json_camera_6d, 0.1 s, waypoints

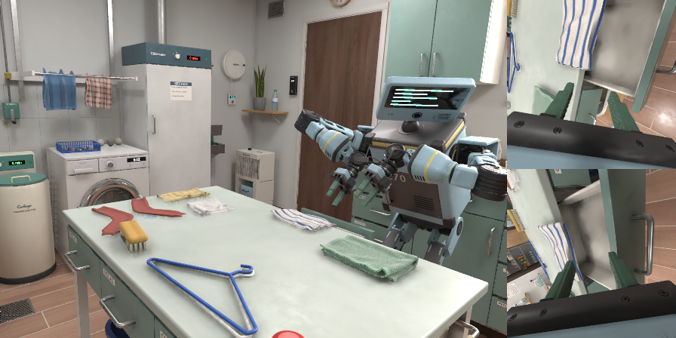R 324 122 1493, -58 73 -35, 48 66 58, 55. L 389 108 1318, -65 75 -9, 56 56 61, 56. Base. Camera 1300, 3 -98 -20
{"right": {"position": [0.324, 0.122, 1.493], "rotation": [-0.654, -0.169, 0.737, 0.481, 0.659, 0.578], "gripper": 0.055}, "left": {"position": [0.389, 0.108, 1.318], "rotation": [-0.511, -0.346, 0.787, 0.559, 0.562, 0.610], "gripper": 0.056}, "base": [0.000, 0.000, 0.000]}

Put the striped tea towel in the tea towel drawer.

{"right": {"position": [0.274, 0.114, 1.471], "rotation": [-0.648, -0.174, 0.742, 0.443, 0.706, 0.553], "gripper": 0.060}, "left": {"position": [0.359, 0.125, 1.331], "rotation": [-0.460, -0.342, 0.819, 0.461, 0.697, 0.550], "gripper": 0.060}, "base": [0.000, 0.000, 0.000]}
